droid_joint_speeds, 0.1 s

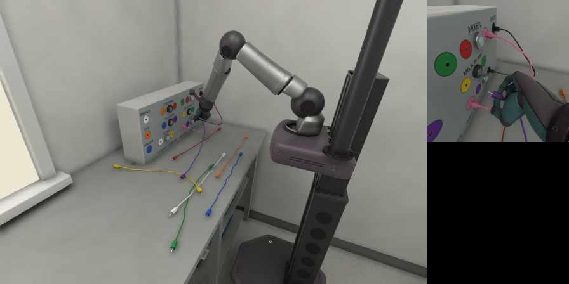R joints -4 59 -27 92 85 -13 11, 651 -238 977, 56 -1 -83, -2 -100 0, 1, tips 19 35 105, 18 58 107, 6 45 62, -10 43 56, -22 42 51. Torso joints 818. Base. Camera 74 862 1455, 34 -82 -45, -92 -40 4

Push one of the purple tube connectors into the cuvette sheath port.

[0.41, 0.53, 0.36, -0.75, 0.55, -0.18, -0.68, 1.00, 0.000, 0.000, 0.000, 0.000, 0.000, 0.000, 0.000, 0.000, 0.000, 0.000, 0.000, 0.000, 0.000, 0.000, 0.000, 0.000, 0.000, 0.000, 0.00]
